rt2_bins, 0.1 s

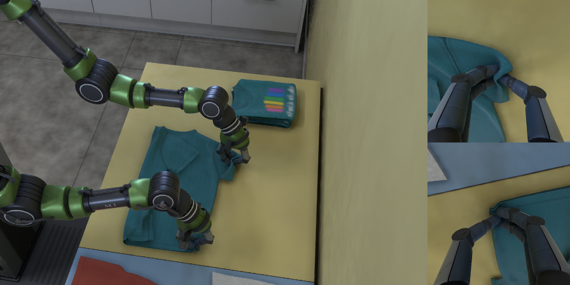R 625 -130 775, 0 0 -100, -100 9 0, 0, tips 0 -6 142, 12 5 143, -12 6 144. L 689 163 775, 0 0 -100, 94 -35 0, 0, tips 0 7 142, 12 -8 144, -12 -8 144. Base. Camera 779 -758 1994, -10 63 -77, 99 17 0

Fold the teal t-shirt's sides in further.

0 128 128 129 128 127 128 255 128 128 128 128 128 128 128 128 128 127 128 130 128 127 128 255 128 128 128 128 128 128 128 128 128 128 128 128
